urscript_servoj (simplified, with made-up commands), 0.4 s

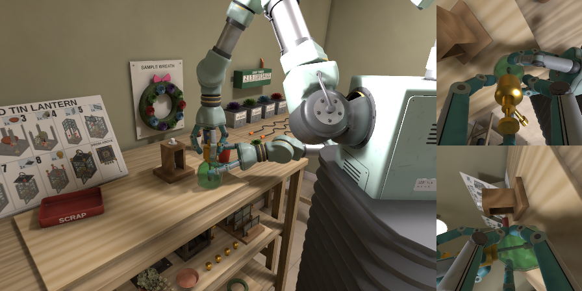R joints 57 -18 -91 78 -147 18 46, 321 438 76, -1 98 -21, -50 -19 -85, 49, tips 0 -8 147, 9 2 147, -69 39 148. L joints 149 10 133 130 31 30 -140, 284 444 129, -1 0 -100, 64 -77 0, 53, tips 0 35 147, 29 -18 146, -30 -17 147. Torso joints 349. Base. Camera -471 429 450, 93 -1 -37, 0 -100 2
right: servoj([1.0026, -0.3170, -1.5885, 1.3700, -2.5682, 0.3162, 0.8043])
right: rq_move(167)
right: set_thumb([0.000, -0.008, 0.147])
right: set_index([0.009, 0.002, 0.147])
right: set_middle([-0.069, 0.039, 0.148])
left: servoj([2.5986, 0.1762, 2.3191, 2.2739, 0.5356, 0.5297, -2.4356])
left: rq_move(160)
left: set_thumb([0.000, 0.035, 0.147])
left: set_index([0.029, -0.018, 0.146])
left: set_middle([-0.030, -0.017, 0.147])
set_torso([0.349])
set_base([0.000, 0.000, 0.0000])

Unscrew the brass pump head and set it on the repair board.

right: rq_move(194)
right: set_index([-0.004, 0.008, 0.142])
right: set_middle([-0.052, 0.030, 0.153])
left: servoj([2.6404, 0.2142, 2.3592, 2.2760, 0.4187, 0.4760, -2.5684])
left: rq_move(159)
left: set_thumb([0.000, 0.034, 0.147])
left: set_middle([-0.031, -0.017, 0.147])
